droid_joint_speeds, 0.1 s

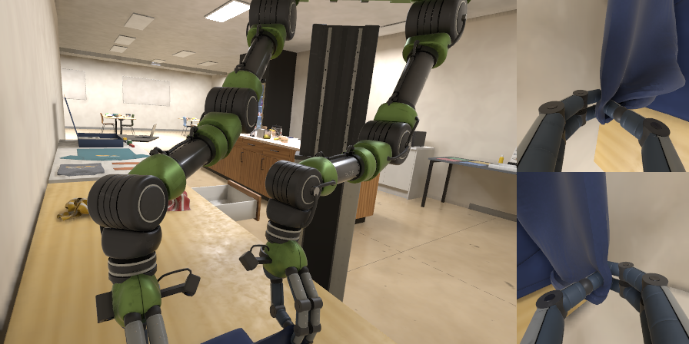R joints 9 38 36 7 -69 -53, 748 -229 979, 55 51 -66, 49 44 75, 0, tips 0 -5 141, 12 9 144, -12 9 145. L joints -37 26 60 1 -76 76, 605 -71 980, 59 32 -74, -52 -55 -65, 0, tips 0 6 141, 12 -8 145, -12 -9 145. Torso joints 837. Base. Camera 985 -91 1309, -97 -15 -21, -17 98 7

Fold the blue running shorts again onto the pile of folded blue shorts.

[0.09, 0.00, -0.20, 0.00, 0.15, -0.10, 1.00, 0.000, 0.000, 0.000, 0.000, 0.000, 0.000, 0.000, 0.000, 0.000, -0.09, 0.03, -0.23, 0.04, 0.20, 0.07, 1.00, 0.000, 0.000, 0.000, 0.000, 0.000, 0.000, 0.000, 0.000, 0.000, 0.000, 0.000, 0.000, 0.00]
